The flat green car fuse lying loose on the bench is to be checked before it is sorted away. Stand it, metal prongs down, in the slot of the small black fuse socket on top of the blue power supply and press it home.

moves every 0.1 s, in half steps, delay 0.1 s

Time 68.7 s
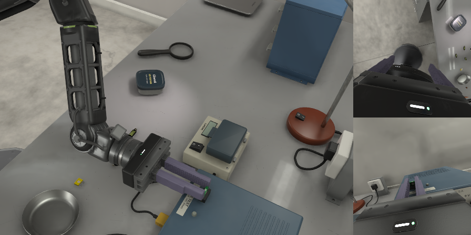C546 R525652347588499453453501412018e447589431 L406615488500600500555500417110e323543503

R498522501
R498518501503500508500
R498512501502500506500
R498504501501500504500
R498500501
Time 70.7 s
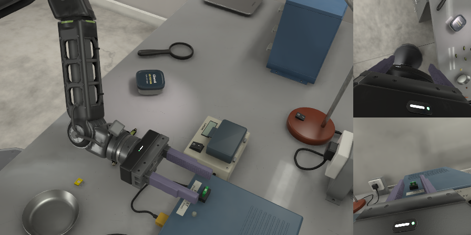C546 R523649349588500453453500412060e444585433 L407615488500600500555500417110e323543503

R452470527e477484544
R452468527e474480541
R457472521e476490542
R466480518e481498536
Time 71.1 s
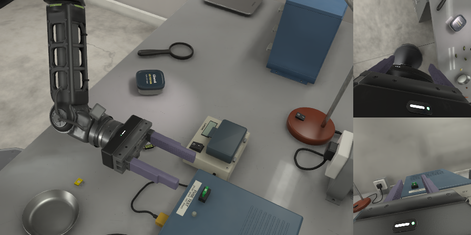C546 R513644354588500453453500412060e438581443 L407615488500600500555500417110e323543503

R477486512e486496522
R487492505
hold
hold
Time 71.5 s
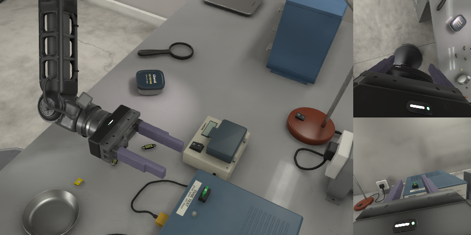C546 R509641356588500453453500412060e436581446 L407615488500600500555500417110e323543503

hold
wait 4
R496496501
hold
hold
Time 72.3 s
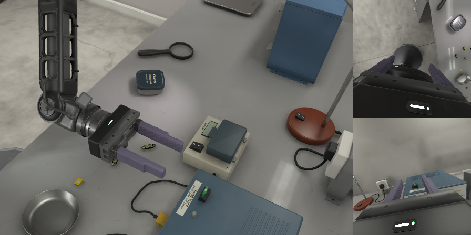C546 R509641356588500453453500412060e436580446 L407615488500600500555500417110e323543503

hold
hold
hold
hold
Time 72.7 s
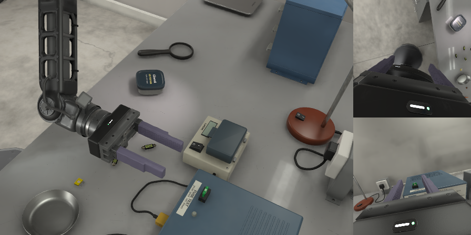C546 R509641356588500452452500412060e436580446 L407615488500600500555500417110e323543503

hold
hold
hold
hold
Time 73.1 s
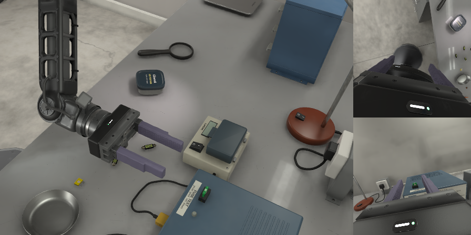C546 R509641356588500452452500412060e436580446 L407615488500600500555500417110e323543503

done
